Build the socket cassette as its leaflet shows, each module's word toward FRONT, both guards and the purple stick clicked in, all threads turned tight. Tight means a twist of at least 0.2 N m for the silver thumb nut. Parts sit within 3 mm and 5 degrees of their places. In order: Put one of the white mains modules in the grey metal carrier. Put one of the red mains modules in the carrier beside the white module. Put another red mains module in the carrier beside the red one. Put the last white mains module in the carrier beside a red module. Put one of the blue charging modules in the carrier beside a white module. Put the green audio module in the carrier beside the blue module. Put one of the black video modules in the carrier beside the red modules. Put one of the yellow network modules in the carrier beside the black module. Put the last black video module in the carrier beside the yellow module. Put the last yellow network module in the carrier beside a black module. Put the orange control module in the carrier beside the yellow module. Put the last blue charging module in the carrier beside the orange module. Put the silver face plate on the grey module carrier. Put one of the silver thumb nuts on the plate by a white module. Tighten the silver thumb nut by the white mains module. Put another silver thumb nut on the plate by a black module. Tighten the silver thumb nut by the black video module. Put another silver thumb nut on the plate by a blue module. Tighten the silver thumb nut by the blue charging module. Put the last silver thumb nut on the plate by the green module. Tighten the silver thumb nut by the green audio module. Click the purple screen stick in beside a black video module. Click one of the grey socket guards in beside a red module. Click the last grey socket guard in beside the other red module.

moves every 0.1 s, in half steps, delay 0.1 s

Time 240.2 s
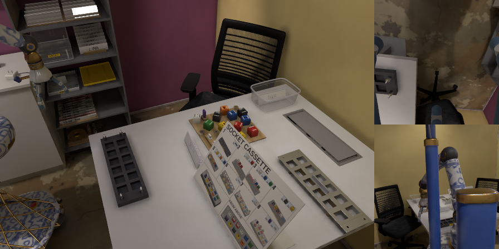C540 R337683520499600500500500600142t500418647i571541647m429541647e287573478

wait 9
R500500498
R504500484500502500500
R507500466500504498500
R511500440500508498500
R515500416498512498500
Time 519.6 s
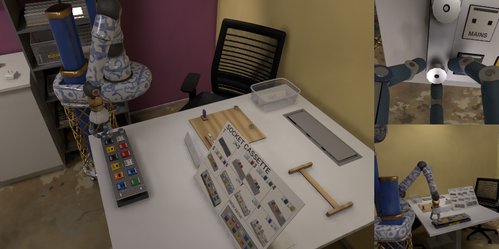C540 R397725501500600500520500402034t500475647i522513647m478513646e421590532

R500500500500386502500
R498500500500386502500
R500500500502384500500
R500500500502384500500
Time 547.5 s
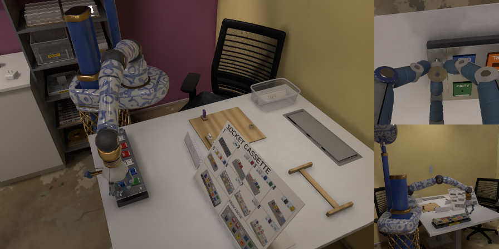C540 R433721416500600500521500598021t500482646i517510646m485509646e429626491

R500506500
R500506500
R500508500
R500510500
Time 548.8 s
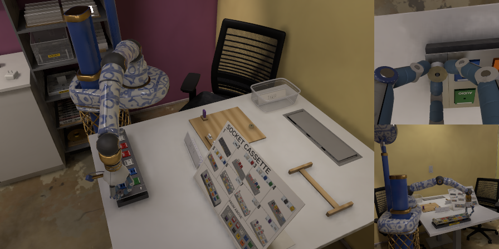C540 R433725416500600500527500596021t500482646i517510646m485509647e430629490

R498500500500576498500
R498500500500600500500t500509496i489493494m511494494
R498500502500610500500t500510496i487493494m513493494e528500501
R498500502500610500500i486493493m513492493
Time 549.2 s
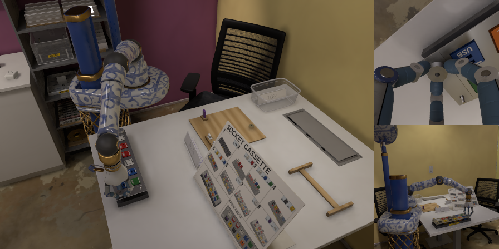C540 R433725416501600500581500558020t500482646i517510646m485509646e433629491

R498500502500610500500
R499500504500612500500i487493493
R499500504500612500500
R499500504500612500500
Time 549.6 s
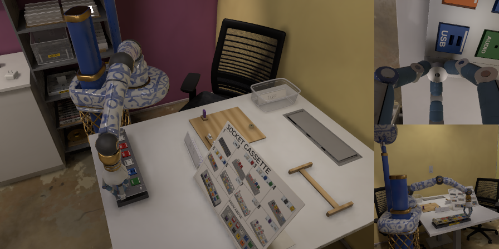C540 R432725416500600499598500480020t500483646i516510646m484509646e437629491

R501500506502610498500
R501500506502612498500
R502500504500610500500
R502500504500610500500i488491494m515492493
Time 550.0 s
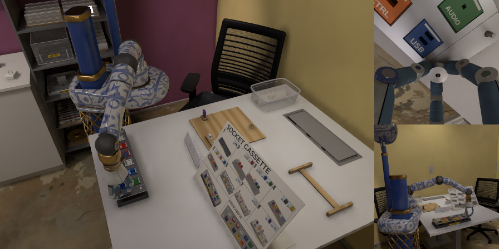C540 R432725416500600500553500415020t500483646i516511646m484509647e441630491

R503500506500612498500
R505500505500614498500
R504500503500612500500
R506502503502610500500
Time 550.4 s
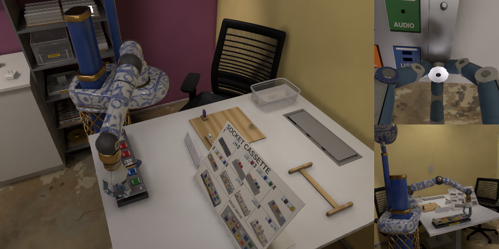C540 R432725417500600500473500404020t500484646i517511646m485510647e445631491

R506502501500610498500
R506500501500610498500
R506500501500610498500i486492493m513491493
R506502499500612500500
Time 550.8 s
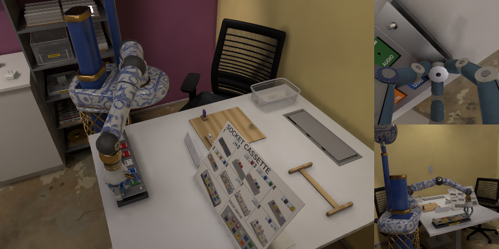C540 R432725417500600500412500453020t500484646i518510646m486510647e448633492

R504502500500612500500e520516502
R504500500500610500500
R504502500500612498500
R504502500500610498500
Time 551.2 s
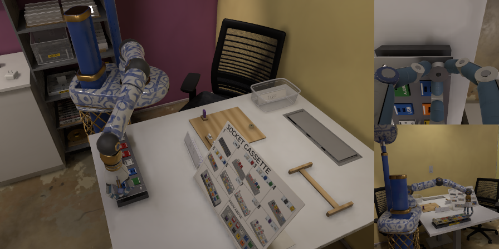C540 R433725417500600500406500534020t500483646i518510646m486509647e451636492

R502502498500610500500
R502502498500612500500
R500502500500612500500
R500502500500604500500
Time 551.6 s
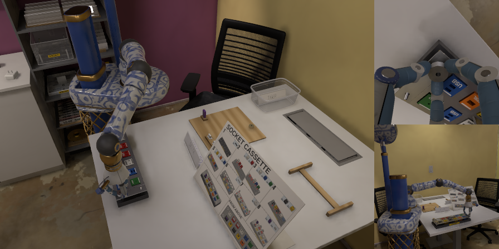C540 R433725416500600500460500591020t500483646i518510646m486509646e452638492

R500502500500566500500i484494492m512492493
R500502500500524500500
hold
hold
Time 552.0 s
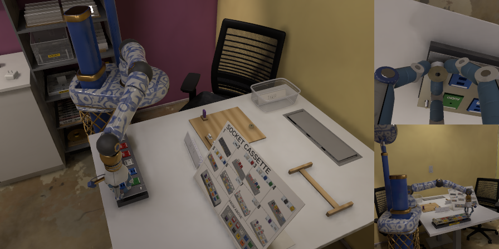C540 R433725416500600500488500599020t500483646i517510646m486508646e453639492

R500500502500496500500t500507497i489495495m509494496
R500500502500490500500t500502499i496498499m503498499
R500502500500466500500t500499500i501500500m500501500e502506500
R500502500500436500500t500499500i501501500m499501500
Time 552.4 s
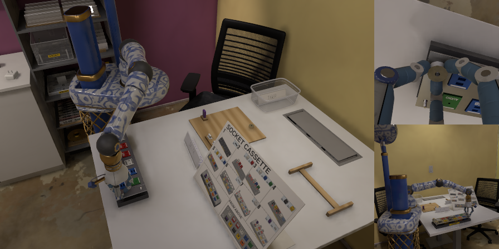C540 R433725416500600500478500597022t500481646i518511646m484509647e453639492

R500502500500408500500t500499500i502501500m499501500
R500500500500392500500t500498500i502500500m498502500
R500498500500384502500t500495500i504501500m495503500
R500498500500382502500t500494500i504502500
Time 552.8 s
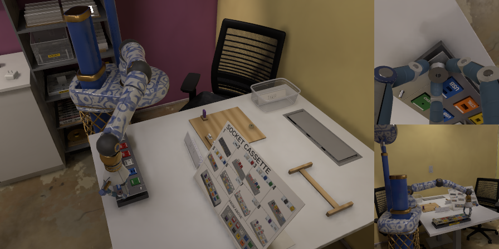C540 R433725416500600500417500556027t500479647i521512647m482510647e451637492

R500498500500382500500t500496500i502501500m496502500
R498500498500382500500
R498498500500382500500i499499500
R500498500500382500500
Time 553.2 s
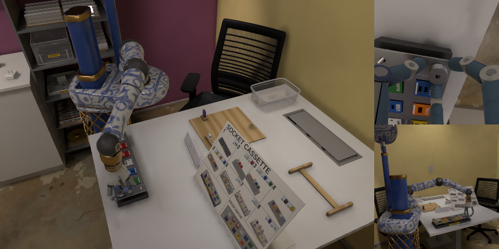C540 R433725416500600500404500472034t500475647i523513647m478512647e448634491

R500500500500382500500i499500500e492494499
R500500500500384500500
R500498500500382500500
R500498500500382500500
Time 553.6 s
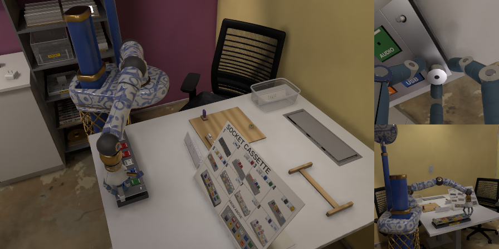C540 R433725416500600499460500409034t500475647i522513647m478512647e446632491

R500500500502384502500
R502500500502384502500
R500498500500384500500
R500498500500382500500
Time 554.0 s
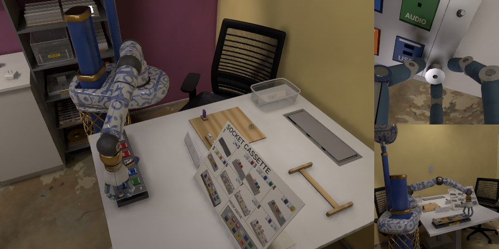C540 R433725416500600500544500410034t500475647i522513647m478512647e442631491

R498500500500384500500
R500500500500384500500
R500500500500382502500
R500498500500380502500
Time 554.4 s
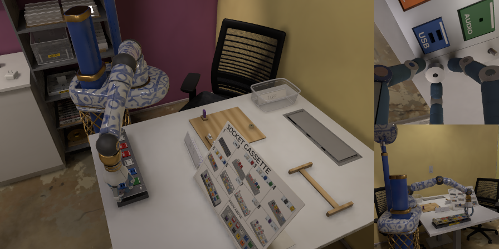C540 R433725416500600500597500474034t500475647i522513647m478512647e438629491

R500498500500382500500
R500500500500382500500
R500500500500382500500
R500500500500382502500e486500500
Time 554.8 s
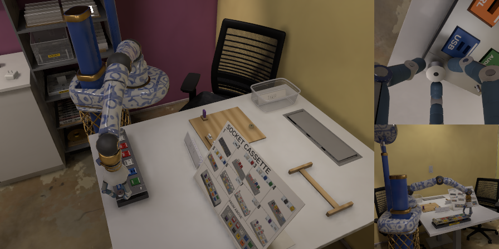C540 R433725416500600500582500558034t500475647i522513647m478512647e433629490

R500500500500382502500
R500500502500390500500
R500500500500432500500
R500500500500474500500
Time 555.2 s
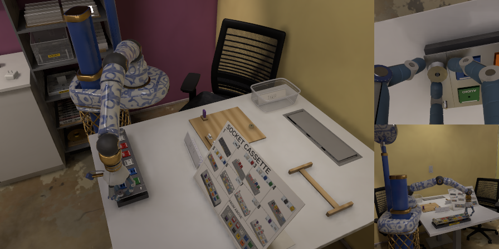C540 R433725416500600500523500597034t500475647i522513647m478512647e430629490

hold
hold
R498498502500502500500t500503500i498498500m503498500
R498496502500504500500t500505500i493496500m505497500
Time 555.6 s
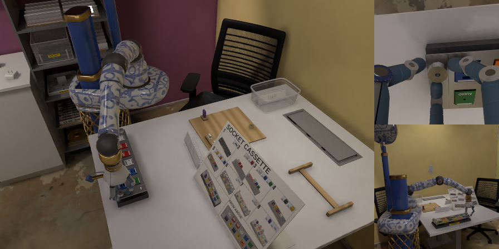C540 R433725416500600500521500598033t500475647i522513647m479512647e430629490

R498496502500504500500t500505500i496497500m505497500
R498498502500504500500t500505500i496497500m505497500
R500498500500504500500t500505500i499500500m505498500
R500498500500508500500t500503499i495498498m504498498
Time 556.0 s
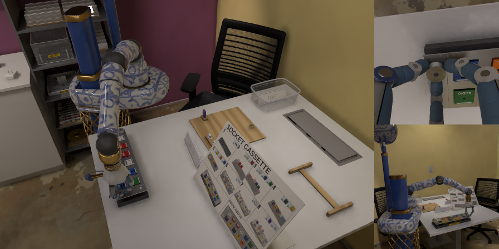C540 R433725416500600500524500597023t500480647i518510647m484510648e430628491

R500500500500522500500t500506497i491495496m508495495
R500500500500542500500t500507496i489494495m509494494
R500498500500572500500
R500498500500598500500i490495495m509494495
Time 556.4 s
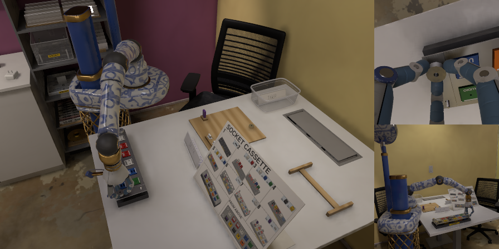C540 R433725416500600500553500585021t500481646i517509646m485509646e432628491

R500498500500608500500t500508496i488494494m510493494
R500498502500610500500t500509496i487494494m511492494
R500498502498610498500t500510495i487493493m512491493
R500498500498610498500
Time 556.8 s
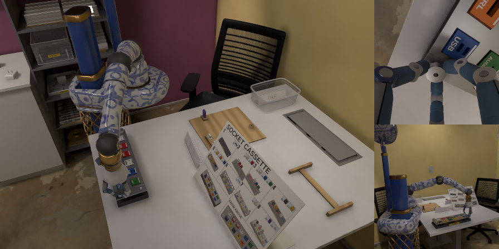C540 R433725416500600500598500520020t500481646i516509646m485509646e435628491

R498498500500612500500
R500498502502610500500e526508501
R500498502500610500500
R500498502500612500500
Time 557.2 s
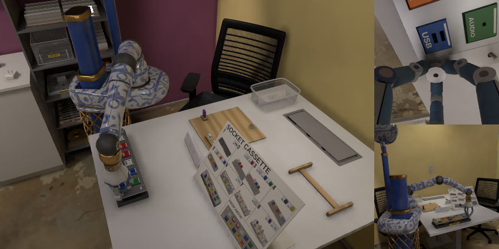C540 R433725416500600500582500442020t500481646i516509646m484509646e440630491

R498498502500610500500
R498498502500610498500
R500498502500612500500
R500498502500612500500
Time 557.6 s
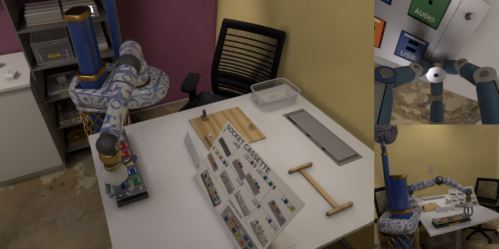C540 R432725416500600500514500401020t500482646i516509646m485510646e443631491

R500498504500610500500
R500498504500610498500
R500498504500612500500
R500498504500612500500
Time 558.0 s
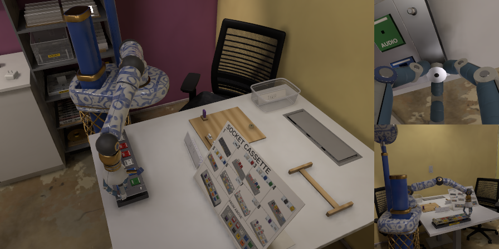C540 R432725416500600500437500423020t500482645i516510646m485510646e446633491

R500498502500610500500
R502498502500610500500
R502498504500610500500t500508497i485493493m511490494e518512502
R502498504500612498500
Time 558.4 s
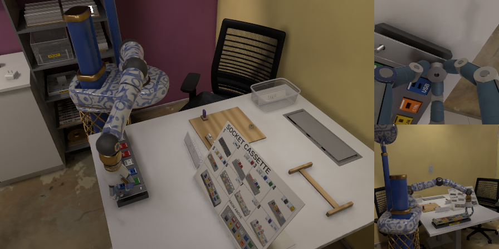C540 R432725416500600500400500493020t500482646i517509646m486510646e449635491

R502498502500612498500
R502498502500610500500
R502500502500610500500
R502500502500610500500
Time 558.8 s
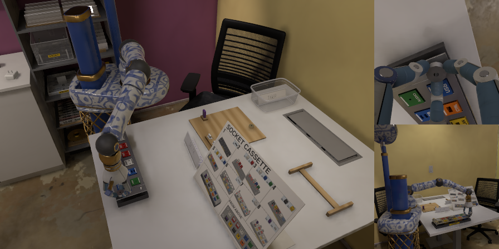C540 R432725416500600500427500568020t500481646i516509646m485509646e452637492

R502500502500610500500
R502500502500602500500t500510496i486494493m510490493
R502498502500564500500
R502500502500524500500
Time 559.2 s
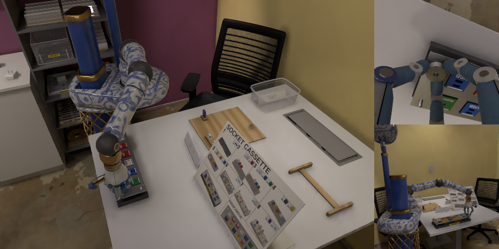C540 R432725416500600500486500599020t500481646i516509646m485508646e453639492

R502500502500504500500
hold
Rt500508496i490495495m508493495
R502498500500496500500t500503499i496498499m503498499
R502498500500490500500t500499500i501500500m499500500
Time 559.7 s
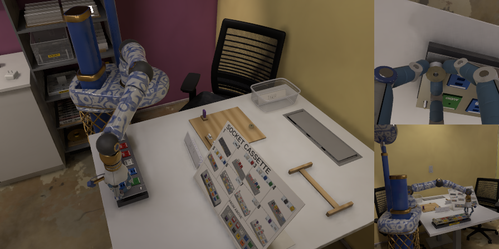C540 R432725416500600500488500599021t500480646i516509646m485508646e453638492

R500500502500464500500t500499500i501501500m499500500e502502498
R500500502500436500500t500498500i501501500m498501500
R500500500500410500500t500498500i502501500
R500500500500392500500t500496500i504502500m495503500
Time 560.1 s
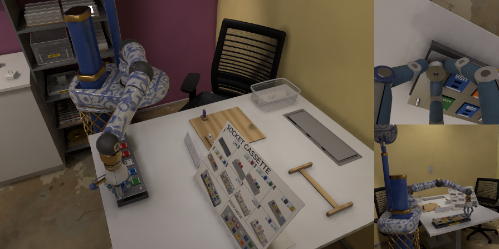C540 R433725416500600500457500590025t500478647i518511647m483509647e453638492

R500498500500382500500t500497500
R500498500500382502500m496502500
R498500500500384502500
R498500500500384500500m499501500e492494499
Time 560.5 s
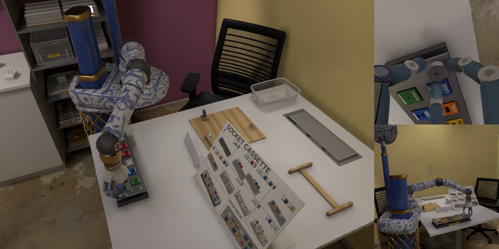C540 R433725416500600500403500526033t500475647i522512647m479512647e450635492

R498498500502382500500
R502498500502382500500
R500498500500382500500
R500500500500384500500
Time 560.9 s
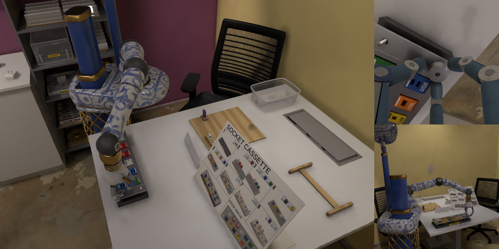C540 R433725416500600500418500443034t500475647i522513647m478512647e448633491

R500500500500382500500
R500500500500382500500
R498498500500382500500
R500498500500384500500
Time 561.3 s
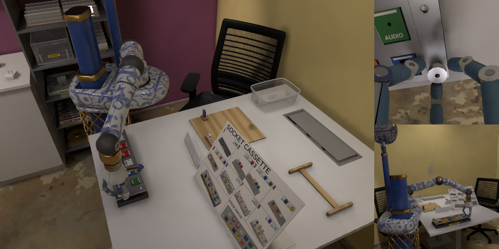C540 R432725417500600500490500400034t500475647i522513647m478512647e444631491

R500498500500382502500
R500500500500382502500
R500500500500382500500
R500498500500384500500
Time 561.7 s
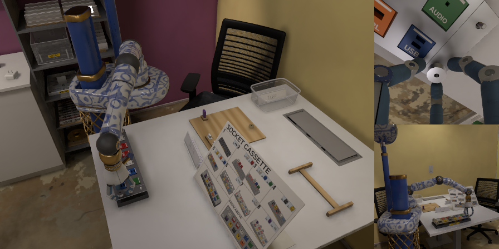C540 R432725416500600500570500429034t500475647i522513647m478512647e440629491

R500498500500384502500e488496499
R500500500500384502500
R500500500502384500500
R500500500502384500500
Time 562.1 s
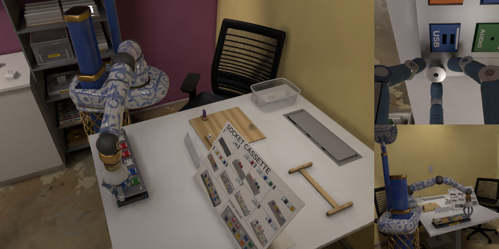C540 R433725416500600500600500507034t500475647i522513647m478512647e436629491

R500500500500384500500
R500500500498382500500
R500498500500382500500
R500498500500392502500
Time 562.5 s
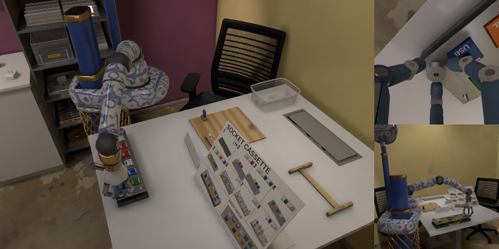C540 R432725416500600500559500581034t500475647i522513647m478512647e431628491

R500500500500432500500
R500500502500474500500
hold
hold
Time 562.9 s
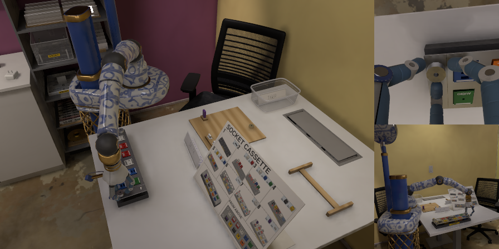C540 R433725417500600500521500598034t500475647i522513647m478512647e430628491

R500500500500502500500t500503500i497498500m502499500
R500500500500504500500t500505500i495497500m504498500
R502500500500504500500t500505500
R502500498500504500500t500505500i495497500m504498500
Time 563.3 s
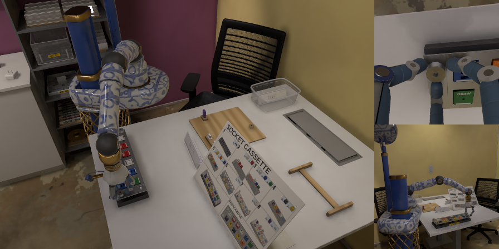C540 R433725417500600500522500597028t500478647i519511647m480511647e430628491

R500500500500504500500i495497500m504497500
R500500500500506500500t500500499i499500500m504497500
R500500500500522500500t500503499i496498498m502499499
R500500500500544500500t500508497i491495495m507496496
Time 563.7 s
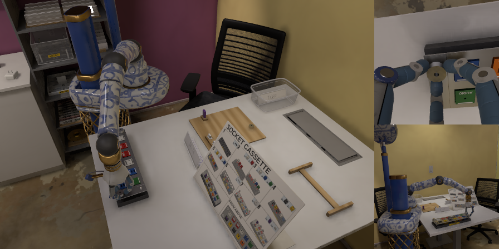C540 R433725416500600500527500596023t500480647i517510648m483509647e430629490

R500500500500572500500t500510496i488494494m509495495
R500500502500596500500
R500498502500608500500t500510496i488493494m509494495
R500498502500610498500i487492493m511494494e526500501
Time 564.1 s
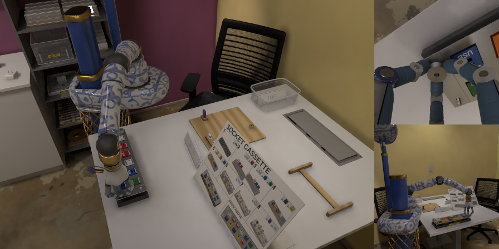C540 R433725416500600500575500566021t500481647i516509647m484509646e433629491

R500500502500612498500t500512495i486492493m513493494
R502498502500612500500
R502498502500612500500
R502498502500612500500t500511495m513494493
